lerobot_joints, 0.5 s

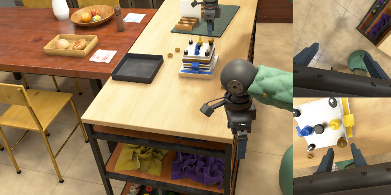R joints 120 58 -103 120 -71 92 80, 633 -259 185, 0 0 -100, -32 -95 0, 42. L joints 142 69 -127 98 108 -100 25, 693 559 261, 0 0 -100, 0 -100 0, 110. Torso joints 462. Base. Camera 859 1207 927, 8 -80 -60, -99 0 -13
{"right_j1.pos": 119.7, "right_j2.pos": 57.6, "right_j3.pos": -103.3, "right_j4.pos": 120.1, "right_j5.pos": -70.9, "right_j6.pos": 92.4, "right_j7.pos": 79.7, "right_grip.pos": 38, "left_j1.pos": 141.8, "left_j2.pos": 68.6, "left_j3.pos": -126.5, "left_j4.pos": 98.1, "left_j5.pos": 108.5, "left_j6.pos": -100.0, "left_j7.pos": 25.4, "left_grip.pos": 100, "t1.pos": 462.1, "forward.pos": 0.0, "left.pos": 0.0, "turn_left.pos": 0.0}

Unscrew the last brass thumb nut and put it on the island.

{"right_j1.pos": 119.5, "right_j2.pos": 57.5, "right_j3.pos": -103.5, "right_j4.pos": 120.3, "right_j5.pos": -71.2, "right_j6.pos": 92.2, "right_j7.pos": 80.3, "right_grip.pos": 38, "left_j1.pos": 141.9, "left_j2.pos": 68.7, "left_j3.pos": -126.5, "left_j4.pos": 98.2, "left_j5.pos": 108.5, "left_j6.pos": -100.0, "left_j7.pos": 25.4, "left_grip.pos": 100, "t1.pos": 462.2, "forward.pos": -0.1, "left.pos": 0.1, "turn_left.pos": 0.0}
